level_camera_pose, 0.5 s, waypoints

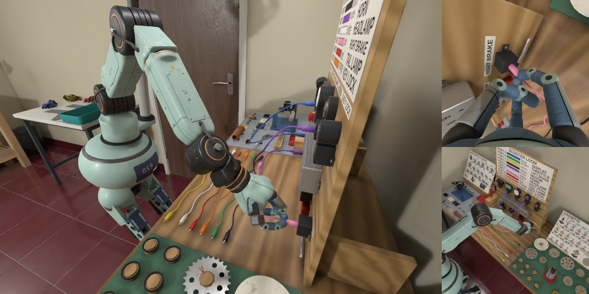R 143 387 337, 72 69 -9, -58 67 46, 19, tips 0 29 101, 8 9 143, -8 9 143. Base. Camera 1305, -2 48 88, 100 4 0
R536597334572569491442567546019t500500500i500500500m500500500 B500500500

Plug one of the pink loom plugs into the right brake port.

R539596332572568490442568545009i482489487m518489488
